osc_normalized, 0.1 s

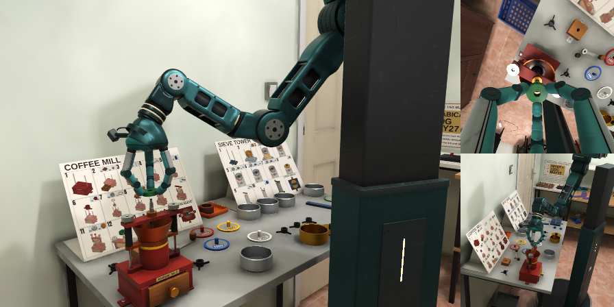R 56 516 258, 0 0 -100, 40 -91 0, 33, tips 0 -25 152, 21 12 152, -21 12 152. Base. Camera -766 576 481, 94 -29 -18, -30 -95 -2

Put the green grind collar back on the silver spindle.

[-0.002, 0.003, -0.033, 0.000, 0.000, 0.000, 0.76, 0.000, 0.000, 0.000, 0.007, -0.009, -0.002, -0.012, 0.002, 0.007, 0.000, 0.000, 0.000]
